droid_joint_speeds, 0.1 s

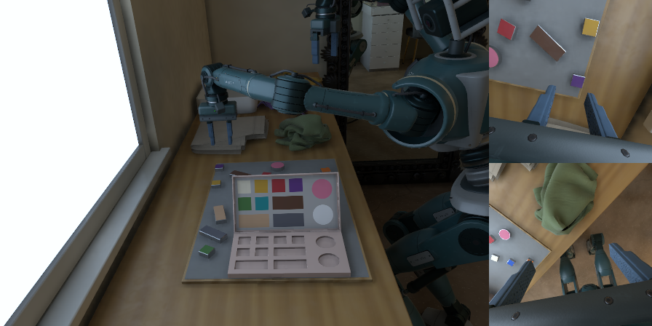R joints 137 5 -106 70 -42 98 -118, 416 16 312, 0 0 -100, 0 -100 0, 110. L joints 111 43 -113 59 107 -91 -41, 572 384 116, -1 1 -100, 81 59 0, 44. Torso joints 245. Base. Camera -247 1193 605, 60 -66 -45, -77 -64 -8

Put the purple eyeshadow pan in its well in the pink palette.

[0.00, 0.00, 0.00, -0.01, 0.00, 0.00, 0.00, 0.00, -0.42, -0.18, 0.07, -0.41, -0.05, 0.26, -0.20, 0.60, 0.000, 0.000, 0.000, 0.00]
